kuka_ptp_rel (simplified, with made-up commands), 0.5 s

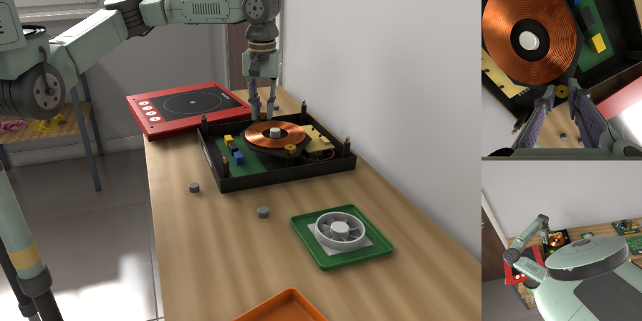R joints -28 102 84 101 77 93 78, 686 -200 70, 0 -1 -100, -47 88 -1, 22. Torso joints 609. Base. Camera 15 -794 441, 61 62 -50, 70 -72 -3

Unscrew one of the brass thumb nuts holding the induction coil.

PTP_REL {A1 -0.28, A2 4.22, A3 3.24, A4 0.06, A5 -3.35, A6 -3.85, A7 -63.15}
GRIP(12.5)
SET_torso({t1 -1.1})
